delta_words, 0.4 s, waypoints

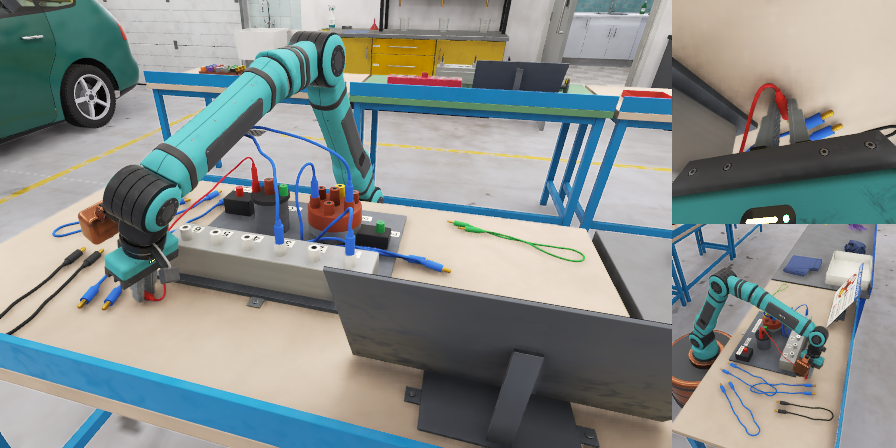R -357 480 580, -30 94 17, -50 0 -87, 12. Base. Camera 485, 0 50 87, 100 0 0

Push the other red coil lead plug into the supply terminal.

R right 5 down 1 near 3 tipaway 14 tipleft 24 close 2 B500500500
